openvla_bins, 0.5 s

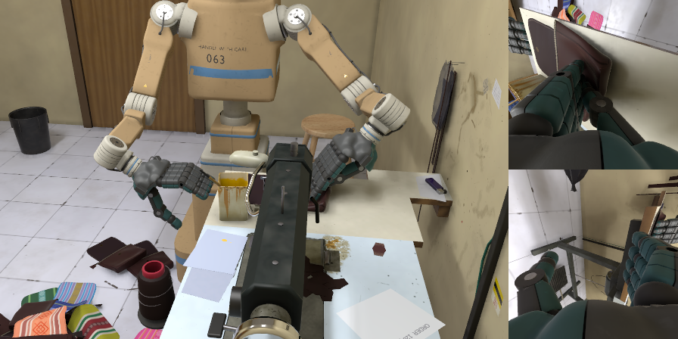R -191 100 1364, 81 56 18, 58 -68 -45, 140, tips 0 -84 180, 43 81 183, 14 81 183, -14 81 183, -43 81 183. L 190 49 1277, -60 74 30, 79 50 35, 0, tips 0 -18 182, 43 -28 197, 14 -28 197, -14 -28 197, -43 -27 197. Camera 1419, 0 -88 -47

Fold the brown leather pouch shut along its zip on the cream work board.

128 128 128 128 128 128 228 128 128 128 128 128 128 128 128 128 128 128 128 128 128 128 106 129 129 127 127 127 0 128 126 126 128 136 123 128 134 127 128 131 128 128 134 125
